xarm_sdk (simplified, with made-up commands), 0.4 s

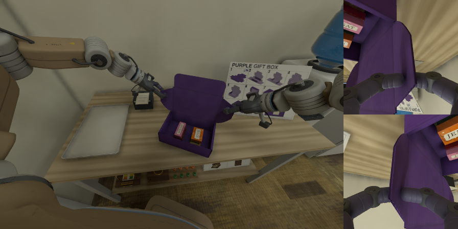R 531 -75 185, 45 55 -71, -77 63 0, 1, tips 0 -10 129, 0 7 130. L 536 210 185, 42 -57 -71, 80 59 0, 2, tips 0 15 129, 0 -4 129. Base. Head 19 45. Camera 106 28 517, 66 23 -71, 33 -94 0
right.set_servo_cartesian([530.6, -75.0, 184.8, 179.6, 45.2, -129.6])
right.set_gripper_position(5)
right.move_thumb(0.0, -10.1, 129.0)
right.move_index(0.0, 7.3, 130.1)
left.set_servo_cartesian([536.3, 209.8, 185.2, -179.7, 45.1, 126.7])
left.set_gripper_position(13)
left.move_thumb(0.0, 14.8, 129.3)
left.move_index(0.0, -3.8, 129.5)
base.move(0.0, 0.0, 0.0)
head.move(19.4, 45.0)

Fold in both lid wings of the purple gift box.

right.set_servo_cartesian([514.8, -69.5, 184.5, 180.0, 44.8, -148.0])
right.set_gripper_position(0)
right.move_thumb(0.0, 2.9, 119.6)
right.move_index(0.0, -14.8, 114.1)
left.set_servo_cartesian([519.4, 205.3, 184.7, -179.5, 45.1, 145.9])
left.set_gripper_position(0)
left.move_thumb(0.0, -0.2, 120.3)
left.move_index(0.0, 19.2, 113.5)
head.move(19.2, 45.0)
